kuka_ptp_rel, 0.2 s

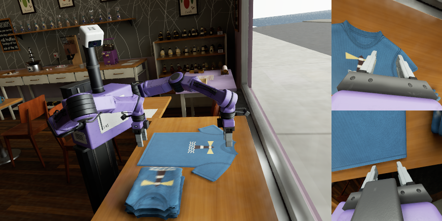R joints 117 13 77 124 -46 -84 106, 276 32 898, 0 0 -100, 39 -92 0, 56. L joints 105 18 58 47 -31 -98 -98, 665 211 897, 0 0 -100, 49 -87 0, 56. Torso joints 665. Base. Camera 1024 -699 1444, -58 74 -35, 81 58 -11

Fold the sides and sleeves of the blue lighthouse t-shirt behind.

R: PTP_REL {A1 -0.85, A2 -1.14, A3 -0.41, A4 -0.51, A5 -0.92, A6 0.09, A7 0.00}
L: PTP_REL {A1 -0.91, A2 -0.21, A3 0.35, A4 -0.76, A5 -0.59, A6 0.36, A7 -2.84}
